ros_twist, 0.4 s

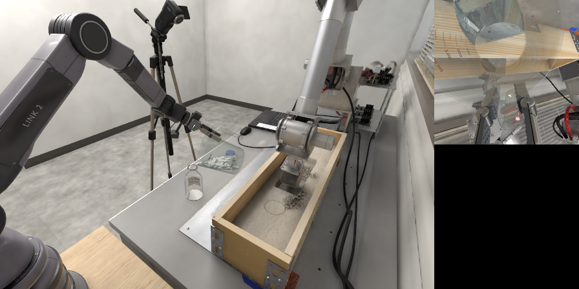R 579 -58 262, 54 -62 -57, 76 65 0, 20. Camera 53 -446 593, 71 51 -49, 59 -81 0

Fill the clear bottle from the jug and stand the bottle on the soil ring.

twist: {linear: {x: -0.009, y: 0.009, z: 0.009}, angular: {x: -0.07, y: -0.07, z: 0.00}}
gripper: {position: 0.001}
